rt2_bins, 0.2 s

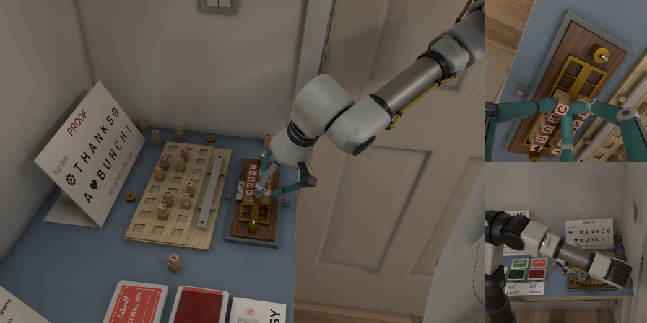R 372 -328 63, 33 -7 -94, 90 34 29, 9, tips 0 -19 199, 5 4 199, -6 4 199. Base. Camera 117 277 691, 35 -68 -64, -87 -49 5

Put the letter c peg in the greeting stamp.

0 128 128 126 129 129 128 255 128 128 128 128 128 128 128 128 128 128 128 128
